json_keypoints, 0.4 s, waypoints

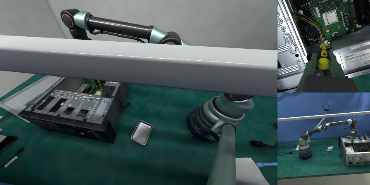R 458 367 966, 3 3 -100, 34 -94 -1, 25. Camera 44 413 1256, 54 -40 -74, -60 -80 0
{"arm": {"points": [454.2, 363.5, 1086.2, 450.5, 387.9, 966.6, 466.0, 345.7, 966.0]}}

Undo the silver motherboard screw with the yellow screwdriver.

{"arm": {"points": [454.0, 362.5, 1085.6, 467.7, 381.5, 966.6, 448.4, 351.4, 964.9]}}
